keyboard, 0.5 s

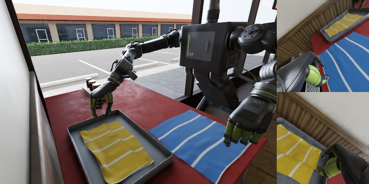R -163 300 495, -11 98 -19, -79 -20 -58, 17, tips 15 24 125, 15 69 126, 7 44 74, -10 40 66, -22 39 59. L 267 301 330, -5 100 8, 82 -1 58, 17, tips 15 -24 124, 15 -69 125, 7 -44 75, -10 -41 66, -21 -39 60. Base. Camera 1158, -1 38 92, 100 4 0

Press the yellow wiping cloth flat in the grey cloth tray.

R> a15 f9 s2 x1 L> x1
